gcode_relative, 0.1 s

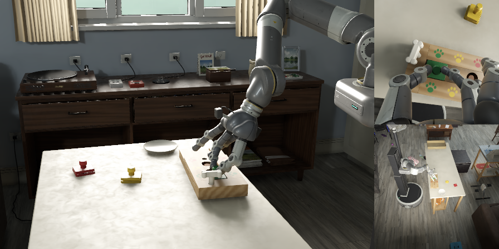R 529 49 67, 49 11 -86, 31 -95 6, 20, tips 0 -23 176, 30 108 169, 0 20 178, -30 108 170. Base. Camera 676 1216 563, -5 -95 -30, -100 5 0

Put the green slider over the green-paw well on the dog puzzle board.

G91 G1 X-0.3 Y1.1 Z-0.1 A0.0 B0.0 C0.0 S4.9
